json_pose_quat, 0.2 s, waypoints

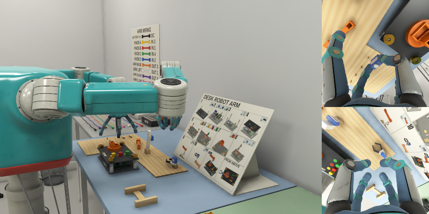R 500 -173 160, 0 5 -100, -15 -99 -5, 29, tips 0 -21 123, 21 0 123, 0 21 123, -21 0 123. L 415 97 85, 0 1 -100, -33 -94 -1, 17, tips 0 16 122, 77 0 121, 0 -15 122, -78 0 121. Base. Camera -148 -1096 450, 54 82 -19, 83 -55 -1
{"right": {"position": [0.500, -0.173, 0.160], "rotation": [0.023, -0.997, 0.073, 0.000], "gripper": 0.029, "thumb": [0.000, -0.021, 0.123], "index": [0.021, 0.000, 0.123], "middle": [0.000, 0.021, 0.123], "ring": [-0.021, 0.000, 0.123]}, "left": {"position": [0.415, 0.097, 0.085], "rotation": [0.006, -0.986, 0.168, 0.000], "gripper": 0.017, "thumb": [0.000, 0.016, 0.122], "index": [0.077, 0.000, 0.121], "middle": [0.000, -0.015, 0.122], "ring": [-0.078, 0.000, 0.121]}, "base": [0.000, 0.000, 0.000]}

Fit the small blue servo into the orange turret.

{"left": {"position": [0.390, 0.054, 0.099], "rotation": [0.006, -0.991, 0.133, 0.000], "gripper": 0.003, "thumb": [0.000, 0.002, 0.114], "index": [0.075, 0.000, 0.122], "middle": [0.000, 0.006, 0.111], "ring": [-0.077, 0.000, 0.122]}}
